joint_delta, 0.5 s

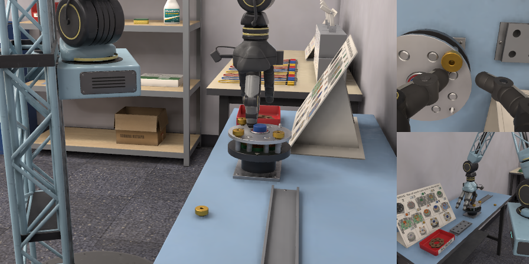R joints 54 20 17 133 -11 29 -93, 418 -289 120, 0 0 -100, 42 91 0, 33, tips 0 -30 177, 30 124 157, 0 26 178, -30 125 157. Torso joints 484. Camera 21 -1410 426, 22 93 -28, 97 -23 0

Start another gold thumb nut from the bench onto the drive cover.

R493464507555506477511498t500503499i500501500m500499500r500501499
